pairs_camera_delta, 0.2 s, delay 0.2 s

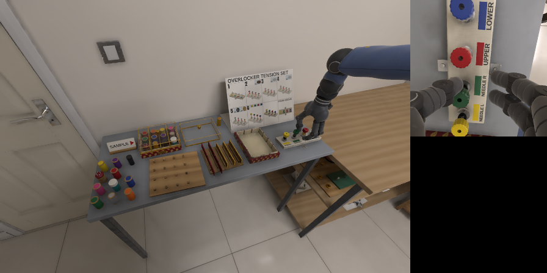R 504 -20 859, -1 72 70, 30 67 -68, 37, tips 0 -34 178, 15 26 178, -15 26 178. Base. Head 4 43. Camera 655, -1 -72 -69

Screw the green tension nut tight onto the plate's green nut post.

position x=-36 y=+15 z=-15 rotation rx=-0.2 ry=-0.1 rz=-0.1 grip=-8 thumb thumb_x=+0 thumb_y=+8 thumb_z=-2 index index_x=+0 index_y=+1 index_z=+1 middle middle_x=+0 middle_y=+0 middle_z=+0 | base forward=+0 left=+0 turn_left=+0.0 | head pan=-0.1 tilt=+0.0
